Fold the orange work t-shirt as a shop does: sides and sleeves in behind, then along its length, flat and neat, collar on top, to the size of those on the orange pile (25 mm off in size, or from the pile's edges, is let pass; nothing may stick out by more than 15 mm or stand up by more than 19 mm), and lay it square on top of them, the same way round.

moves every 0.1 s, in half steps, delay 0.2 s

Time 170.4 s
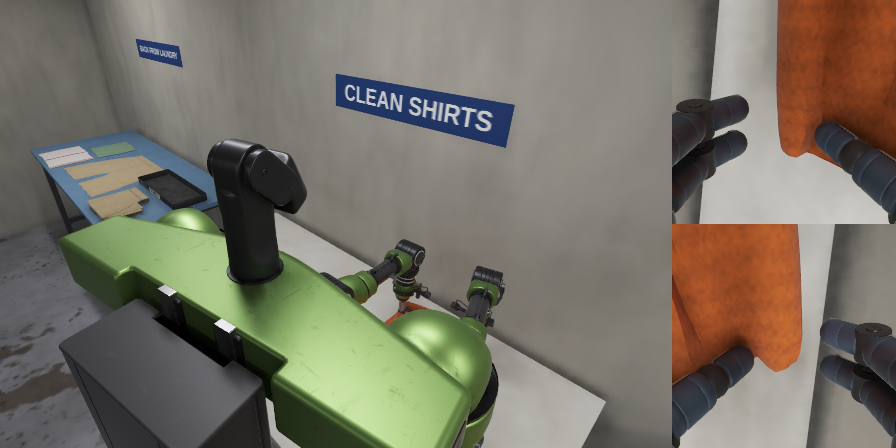C530 R613731481529586541551450570038t500473644i512529647m488529647e565670394 L565731516530586541450551430038t500527644i512472646m488472647e495666444

R498502497
R498502497t500486502 L498502497
R496502498 L498502497
R496502498 L498502497t500512502
R496502498 L496502498
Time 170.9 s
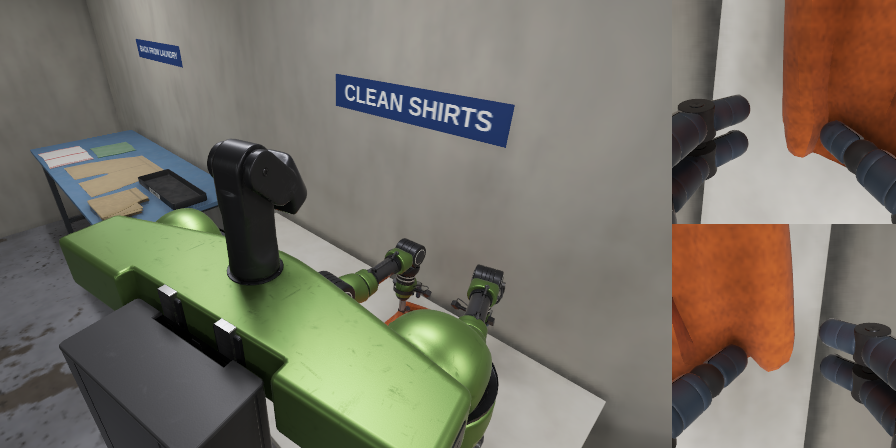C530 R613730482529587541551450570042t500469645i512528647m488529647e565669394 L565730516529586541450551430041t500531645i512472646m488472647e496665445

Rt500490501
L495504496t500508501
Rt500492501
Rt500493501 Lt500506501
hold
Rt500494501 Lt500505501
Lt500505501
Rt500495501 Lt500504501
R497502495
R495498496t500495501 L497498495t500504500
R495486496t500496501e502482503 L497488495t500504500e504482502
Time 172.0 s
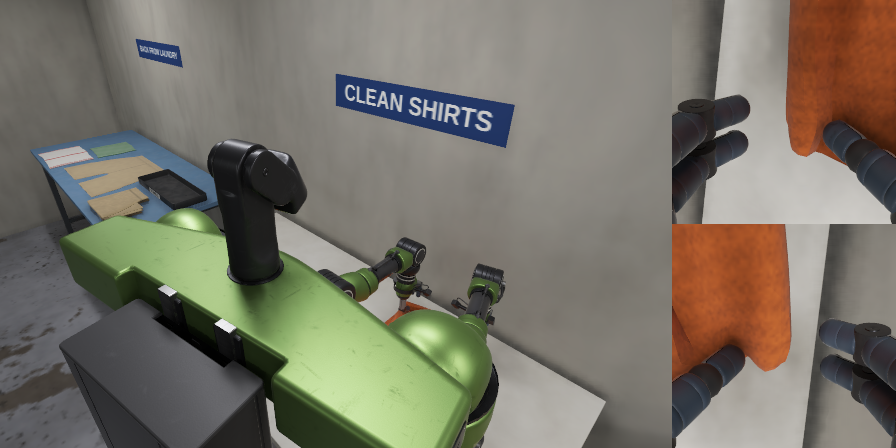C530 R613730482529587540551450570043t500469646i512528647m488529647e565668395 L565730516529586541449550430042t500531646i512472646m488472647e496665445

R496472498e502466503 L497472495t500503500e504466502
R496454498t500497501e502448503 L497454495e504448502
R498440497t500500501e503438505 L495440496t500500501e502440503
R497426495t500504499e503434505 L495426496t500496500e502436503
R497430495t500505499e503432505 L496430498e503432505
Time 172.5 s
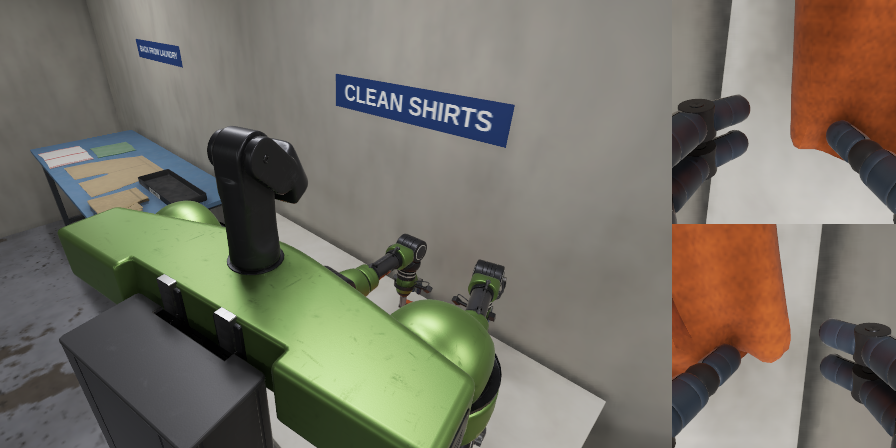C530 R613724482529587540551450570046t500465647i512528647m488529647e565663394 L565724516529587541449550430045t500534646i512472646m488472647e496660445

R498432497e503432505 L498432497t500496499e505430504
R499438498t500502499e503430505 L498438497e506430506
R499440498e503430505 L498438497e505430504
R498440497e503430505 L498440497e505430504
R498436497e503430505 L498438497e505430504
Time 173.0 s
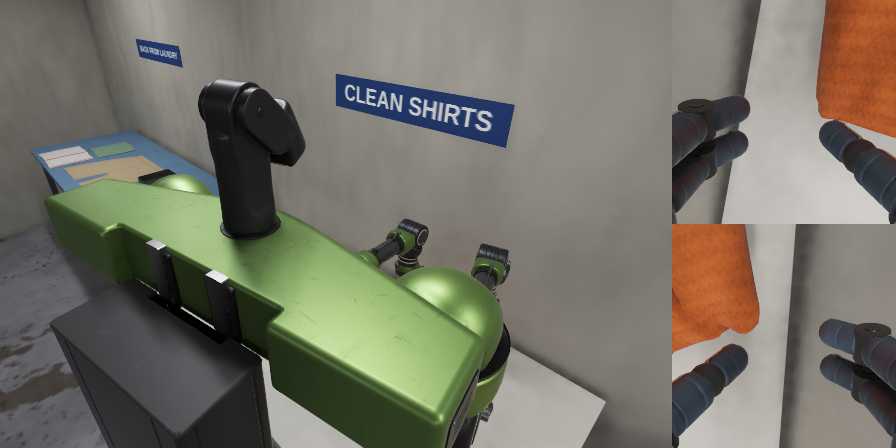C530 R613711482529587540551450570041t500470645i512528647m488529647e565651394 L565711516529587541449550430040t500529646i512472646m488472647e496648445

R498438497e503432505 L496438498e505430504
R498440497e504432507 L496440498e506430506
R498440497e503432505 L496440498e503430505
R498440497e503430505 L498440497e505430504
R498438497e503430505 L498438497e505430504
